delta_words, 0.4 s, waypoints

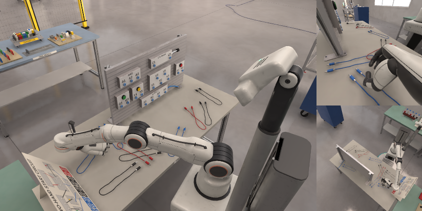R -337 1051 930, -3 84 54, 100 -1 7, 10, tips 24 44 154, 25 89 156, 9 62 105, -14 57 94, -30 55 85. Base. Camera 1093, 0 63 78, 100 -1 0

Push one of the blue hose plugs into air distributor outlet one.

R left 8 down 18 away 34 cw 1t500500500i499499500m501500500r499500500l500500500 B500500500
